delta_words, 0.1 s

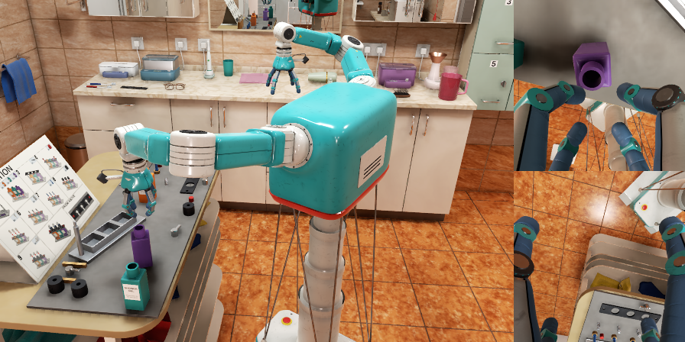R 106 549 1759, 0 100 0, -59 0 -81, 126, tips 0 -73 123, 72 0 123, 0 72 123, -72 0 123. L -318 680 1062, 1 100 0, -83 1 56, 43, tips 0 30 123, 26 0 123, 0 -26 123, -26 0 123. Base. Camera 868, 0 47 88, 100 0 0

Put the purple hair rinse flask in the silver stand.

R right 0 L left 10 down 21 near 21 ccw 5 open 1t500498500i502500501m500498501r498500501
